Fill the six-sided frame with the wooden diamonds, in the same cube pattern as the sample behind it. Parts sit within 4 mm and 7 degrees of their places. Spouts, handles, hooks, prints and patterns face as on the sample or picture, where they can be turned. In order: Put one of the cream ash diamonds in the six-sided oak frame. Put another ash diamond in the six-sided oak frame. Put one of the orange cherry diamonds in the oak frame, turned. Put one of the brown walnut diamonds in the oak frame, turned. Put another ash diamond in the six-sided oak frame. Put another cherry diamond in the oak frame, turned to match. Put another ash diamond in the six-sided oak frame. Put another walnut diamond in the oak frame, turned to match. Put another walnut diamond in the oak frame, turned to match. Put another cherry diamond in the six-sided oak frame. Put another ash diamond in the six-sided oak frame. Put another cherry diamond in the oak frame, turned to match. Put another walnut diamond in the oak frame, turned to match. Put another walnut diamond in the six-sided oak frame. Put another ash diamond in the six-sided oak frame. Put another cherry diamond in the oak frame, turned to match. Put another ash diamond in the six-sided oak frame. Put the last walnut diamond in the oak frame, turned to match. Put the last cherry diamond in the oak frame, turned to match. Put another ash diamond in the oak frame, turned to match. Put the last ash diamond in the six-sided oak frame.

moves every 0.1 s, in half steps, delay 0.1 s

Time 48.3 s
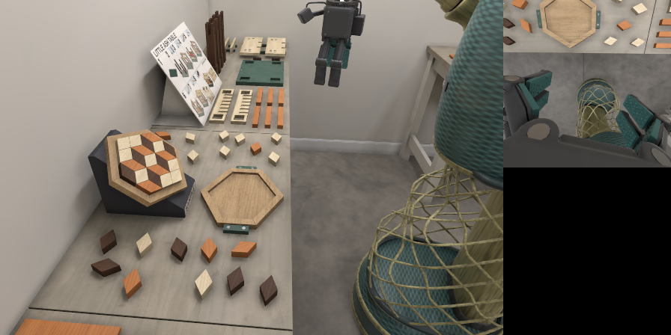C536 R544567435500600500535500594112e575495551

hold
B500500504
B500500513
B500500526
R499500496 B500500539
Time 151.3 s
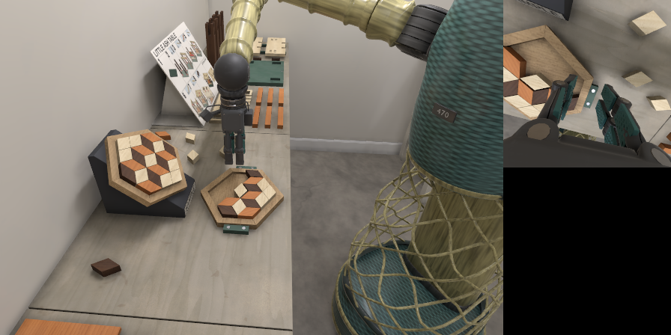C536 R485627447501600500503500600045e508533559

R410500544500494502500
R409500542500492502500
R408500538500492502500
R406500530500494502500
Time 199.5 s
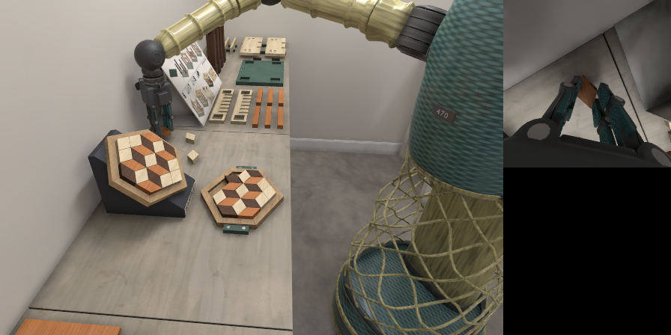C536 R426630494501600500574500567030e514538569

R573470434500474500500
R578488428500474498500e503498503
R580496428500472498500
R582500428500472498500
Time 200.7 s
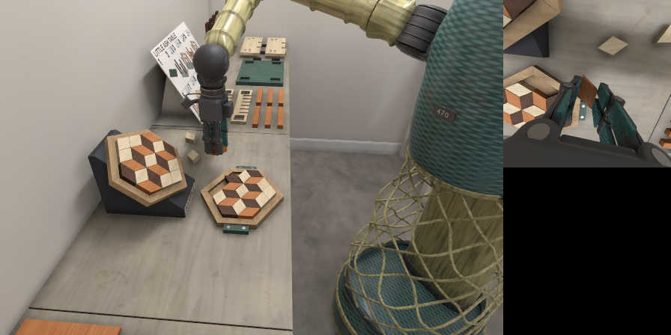C536 R476623450500600500523500597030e510530560

R548530458500482498500e478510466
R527530475500488500500e485508479
R513524487500492500500
hold
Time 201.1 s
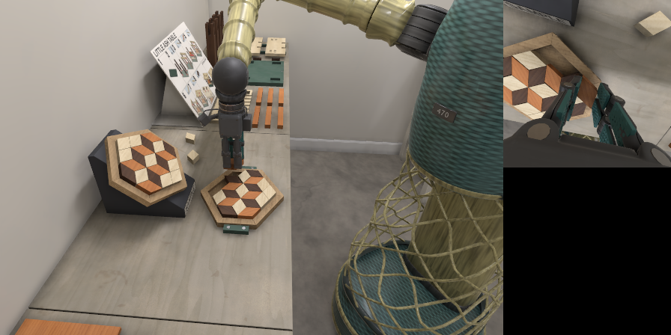C536 R487628441500600501510499600030e505531553

R500502500
hold
hold
R502508500
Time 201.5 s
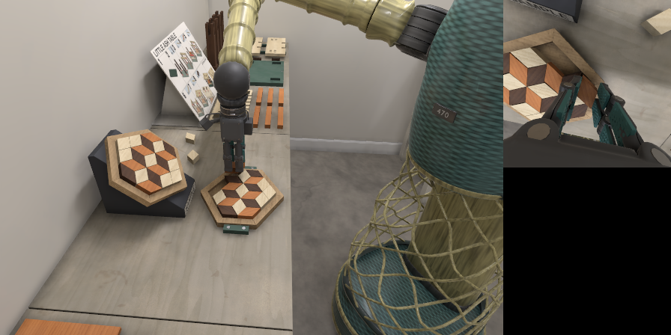C536 R487630440500600500508499600030e505531552

R504514499
R503512495
R503508493
R501506494
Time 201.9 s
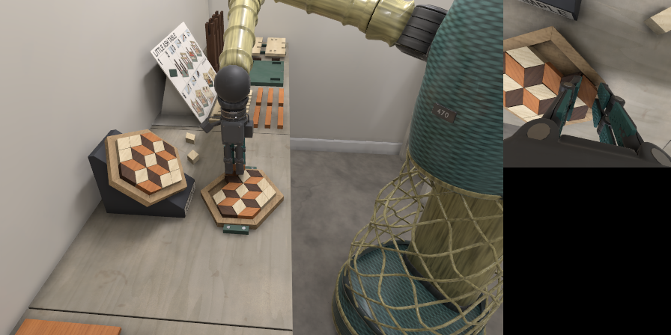C536 R488632440500600501508499600030e504532551

R501504496
R501504498
R502506500498500499515
hold
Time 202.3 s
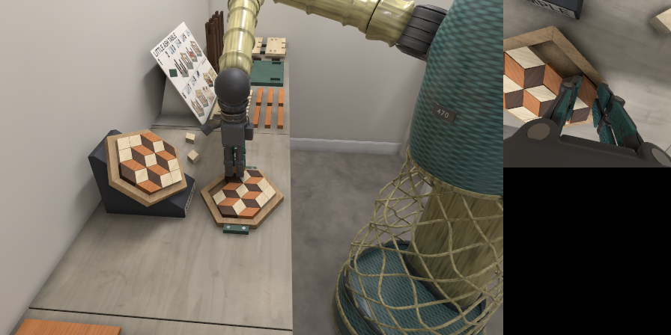C536 R488633439500600501508499600030e504532550

R500500500500500500500
hold
hold
hold
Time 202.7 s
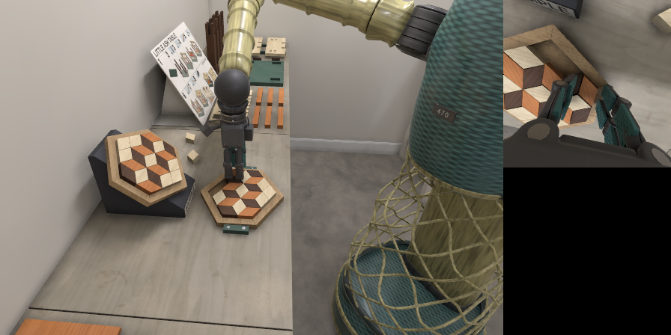C536 R488634439501600500508500600045e504533551

R497484505500502500500
R489470515500506500500
R470464540500510500500
R454470566500514500500
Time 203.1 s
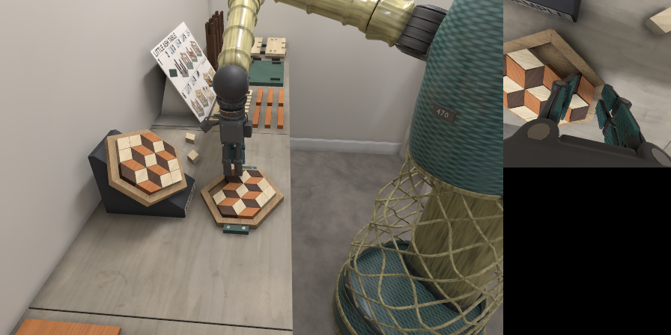C536 R487630441501600500510500599045e505531553

R443482579500518500500
R438494584500518500500
R437498582502516501500e534518556
R438500584502518501500e529522547
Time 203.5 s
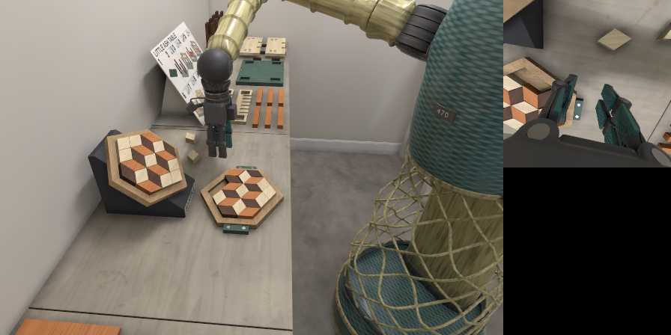C536 R475626457501600499522501598045e513533565

R438500584502518500500e528520543
R438500584500518500500
R440500584500518502500
R443502581502518501500
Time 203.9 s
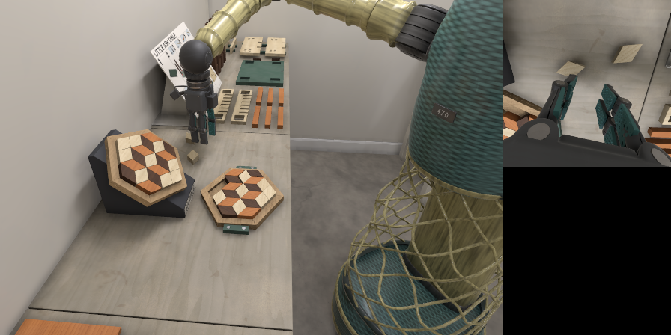C536 R461626475501600499535500594045e519537576

R448508570502514501500
R459512553500512502500
R475516533500508502500
R488516517502504501500
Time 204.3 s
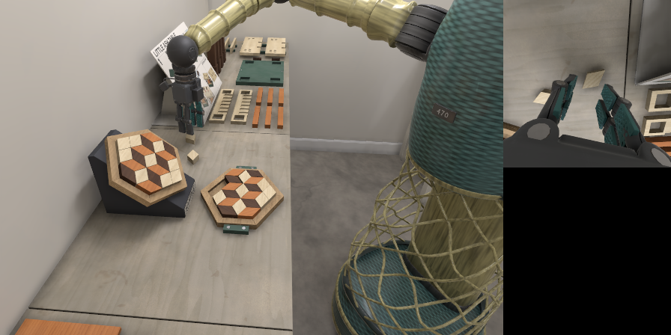C536 R449628490501600499545500589045e523540581

hold
R500502498
R501498498500500500500
hold
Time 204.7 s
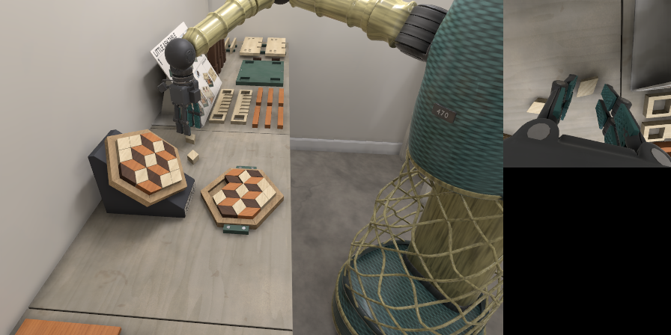C536 R447630492500600500547500588045e523540581

R500500500
R501510498
R501520498
R501526498
R500526500
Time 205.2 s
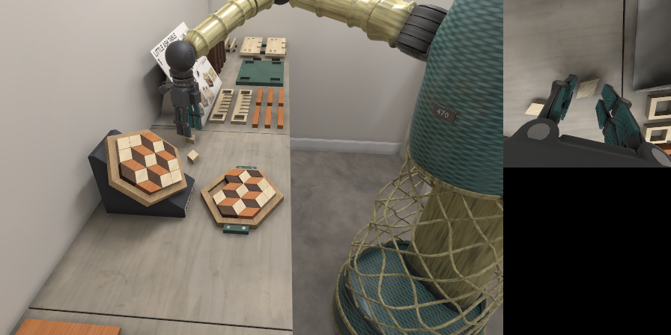C536 R447633492501600500547500588045e522541580

R500520500
R502512500
hold
hold
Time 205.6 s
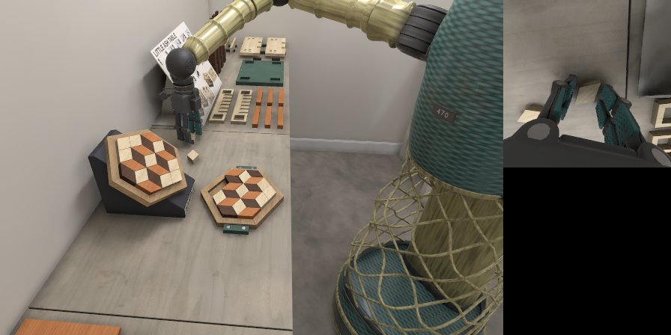C536 R447637492501600500547500588045e521542579

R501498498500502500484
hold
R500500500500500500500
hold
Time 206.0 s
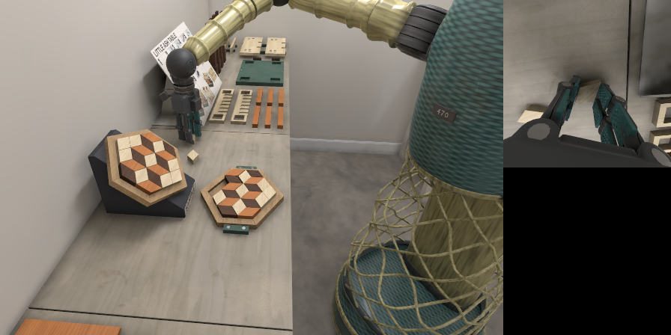C536 R447637492501600500548500588030e521542579

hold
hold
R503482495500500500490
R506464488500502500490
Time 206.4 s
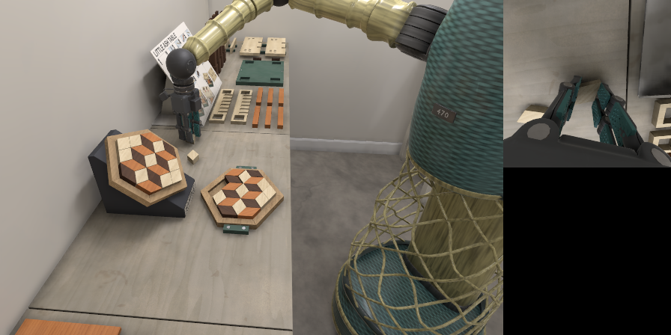C536 R447637492501600500547500588030e521542579

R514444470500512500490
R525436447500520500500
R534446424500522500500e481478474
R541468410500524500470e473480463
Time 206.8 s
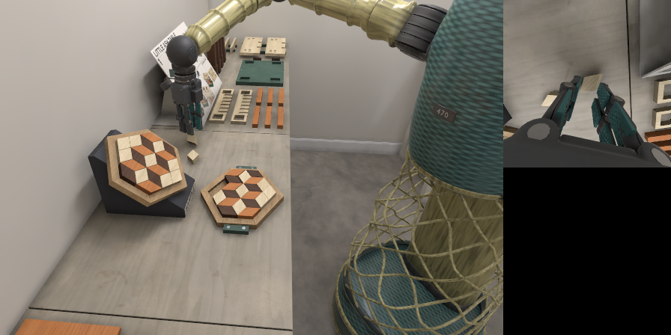C536 R451625484500600500556500583023e521538578

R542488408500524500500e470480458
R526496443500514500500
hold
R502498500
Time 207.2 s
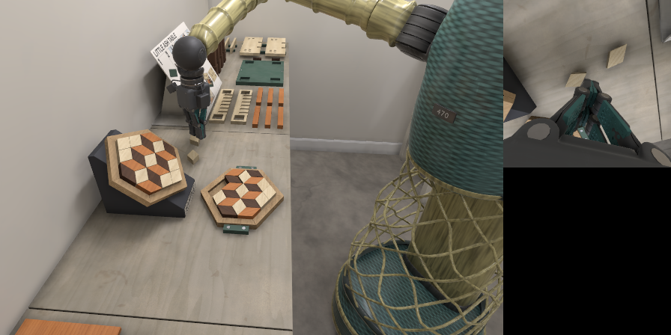C536 R458623470500600500566500575000e516534571

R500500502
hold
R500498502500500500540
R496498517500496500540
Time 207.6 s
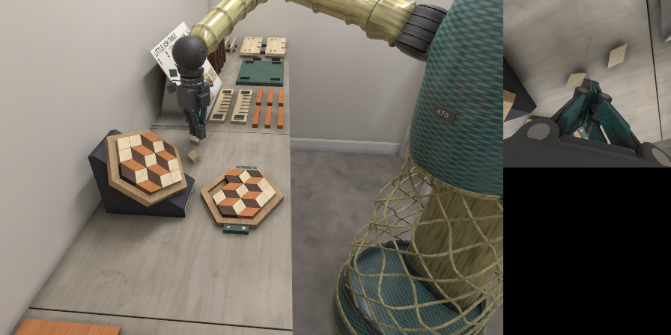C536 R458623470500600500566500575000e516534571

R488502538500492500540
R482510562500486500531
R477516575500482500500
R479522569500482500500
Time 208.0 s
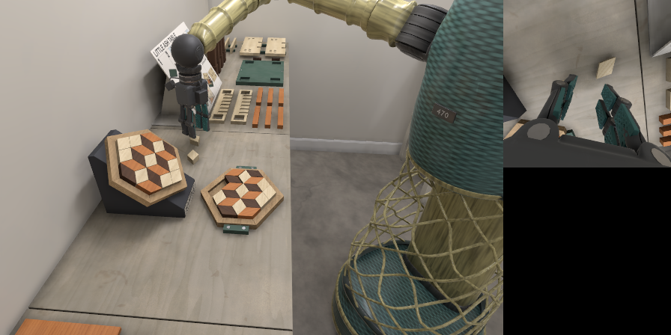C536 R454625482500600499559500581045e521537578

R485526551502484500500
R490524529502490500500
R496518511500494502500
R500508502
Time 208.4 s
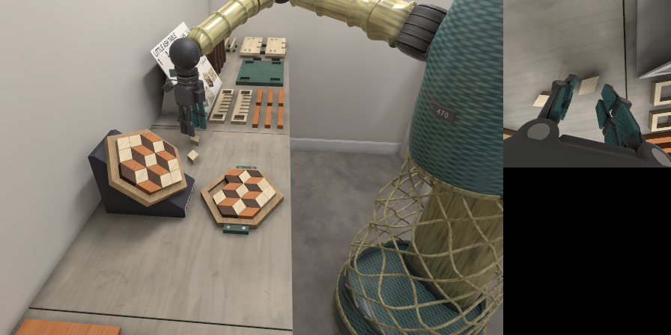C536 R452629489501600500552500585045e523540581

hold
hold
R500510500
R500520500501498498500
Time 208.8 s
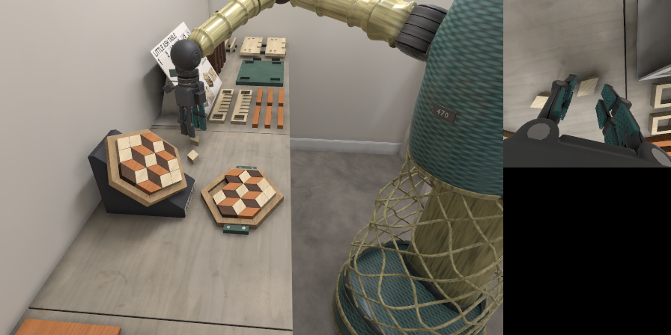C536 R452631490500600500551500586045e523540581

R498528500
R498528499500498500500
R500520500
R502510500
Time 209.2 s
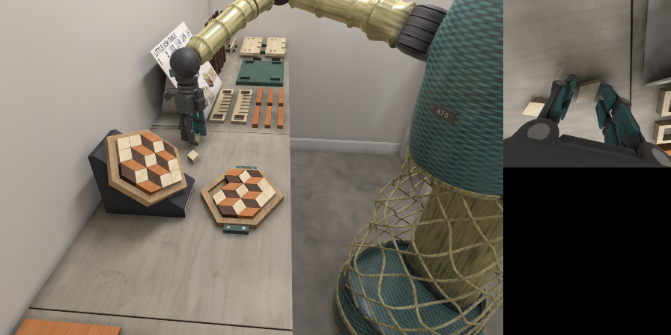C536 R451637490501600500550499587045e522541580

R502504500
hold
R500500500500500500484
hold
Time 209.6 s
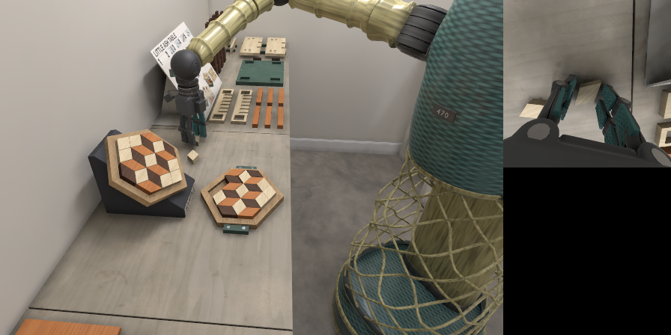C536 R451637490501600500550500586045e522541579

hold
hold
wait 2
R501482496500500500490
R504464491500502500490
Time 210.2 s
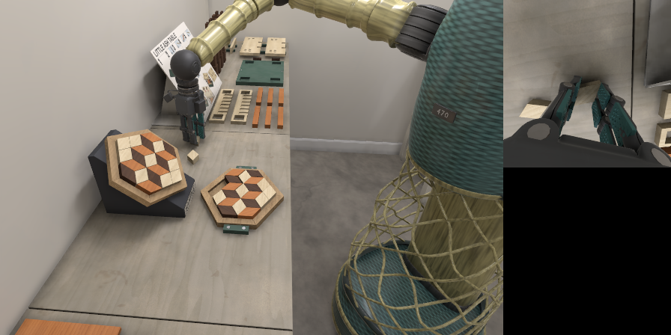C536 R451637490501600500550499586030e522541579

R514446472500510500490
R521436450500518500500
R528448428500522500500e481478474
R534466416500524500500e473480463
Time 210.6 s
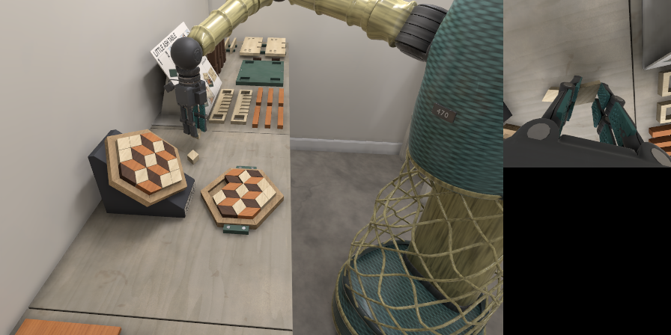C536 R454626482500600500558500581030e521538578

R539486411500522500500e466480452
R540494406500522500500e463480445
R540500408500524500500
R540500408500524500500
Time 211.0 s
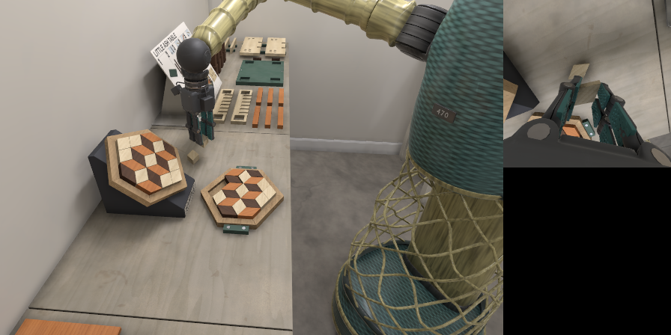C536 R464623461500600501573499568030e513532565

R540500408498522499500
R538500409498522500500
R539502411500522500500
R539504413500522500500
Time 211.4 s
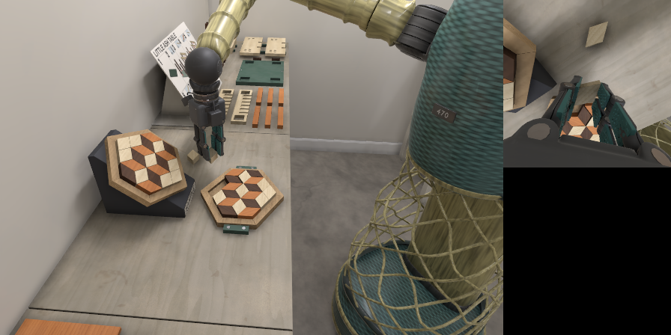C536 R472623444500600500583500557030e507528554

R532516427498520500500
R522526446498516500500
R514526470498510499500
R506520488500506498500
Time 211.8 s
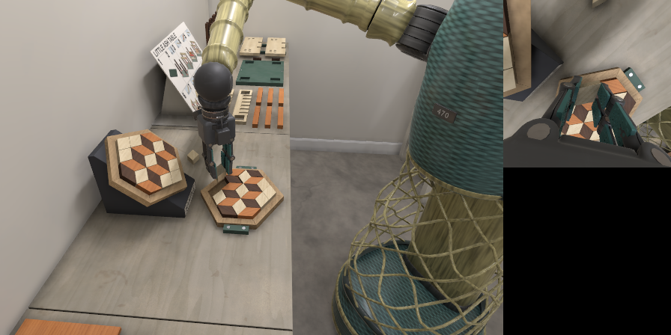C536 R478627430500600500589500545030e501526540

R501510498
hold
hold
hold
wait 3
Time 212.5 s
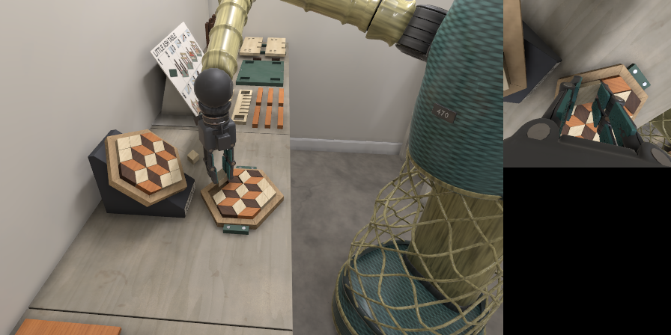C536 R478629429501600500590499543030e500527538

hold
R502508500502500501500
R503514497503500503500e494510491
R507514496503500503500e494510493
R510508500e499500494
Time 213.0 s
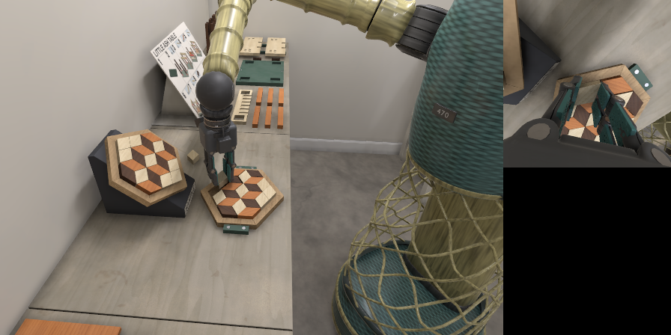C536 R479632429499600502590500543030e499528537

R509504502
R504502499
R500506500
R500506500500500500515
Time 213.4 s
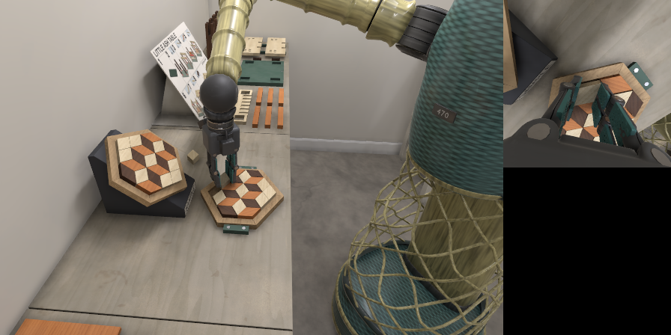C536 R480633429499600502590500543030e499528537

hold
R502500500
hold
hold
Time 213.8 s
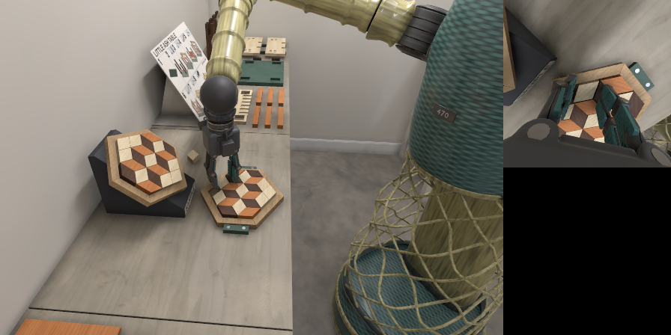C536 R480633429499600502590500543045e499528537

hold
R496486507500498500500
R488472517500496500500
R469468542500492498500
R452476567500488498500
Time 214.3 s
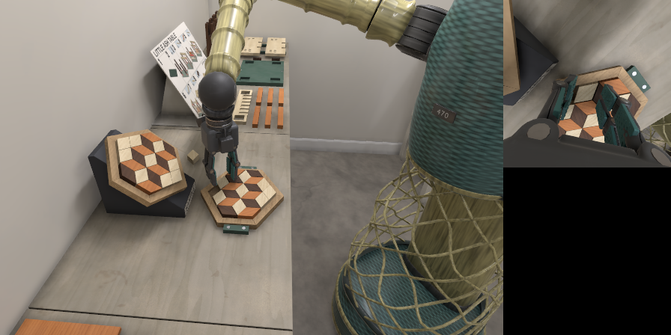C536 R479630431499600502590500544045e500527539

R443486583500486498500
R442496585498486500500e528524567
R440500584498486500500
R443502583500486500500
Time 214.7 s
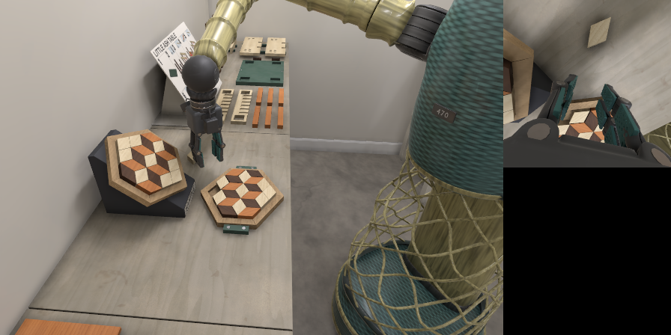C536 R465627449500600500584500554045e507531557

R451506571500488500500
R460508557500492500500
R476512536500494500500
R488512517
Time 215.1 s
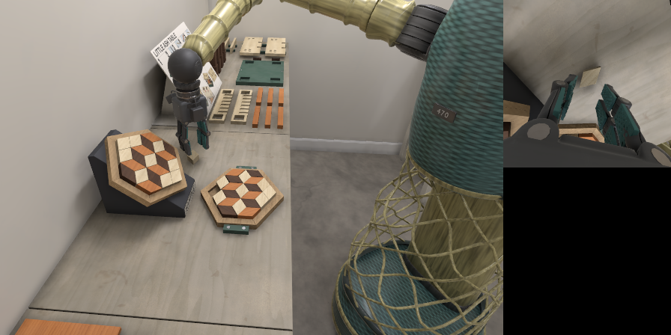C536 R456628462501600499580500560045e511533563

R495508505502498501500
hold
hold
hold
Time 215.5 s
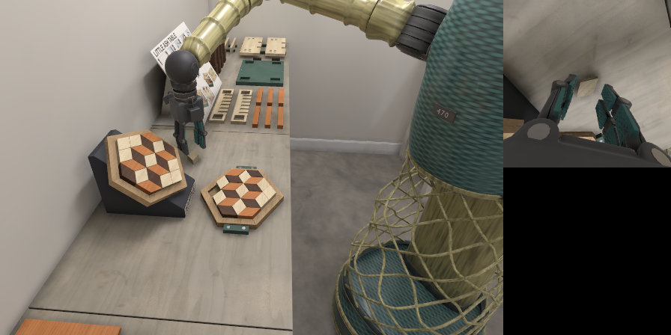C536 R454630465501600500579499562045e511534563

hold
R502510500
R502520500
R500526500500498500500
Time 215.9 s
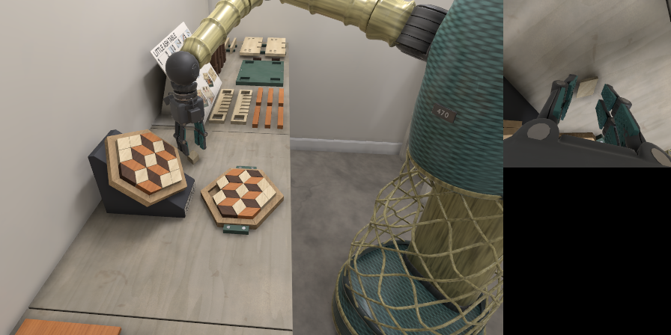C536 R454632465500600500579500562045e510535563

R500526498
R500520498
R502512500
R502504500
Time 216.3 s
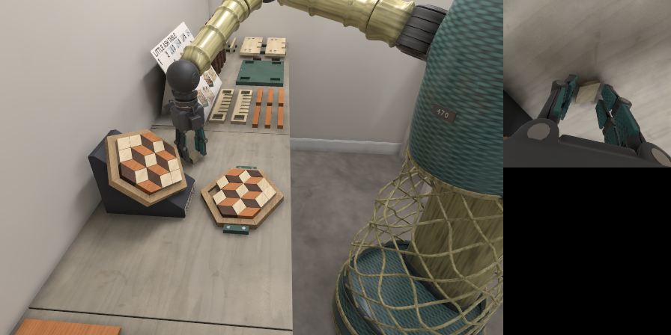C536 R454637465500600500578500563045e510536562

hold
R500498500500500500484
hold
hold
